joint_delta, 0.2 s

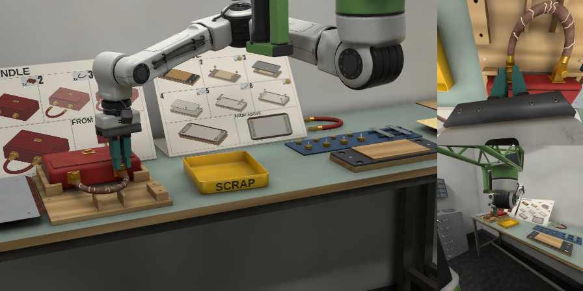R joints -6 99 -102 99 97 -77 103, 716 411 60, 0 0 -100, -1 100 0, 14. Torso joints 293. Base. Camera -758 1048 563, 82 -50 -28, -53 -85 -4

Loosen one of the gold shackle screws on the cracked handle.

R502493507500494492213486 B500500500
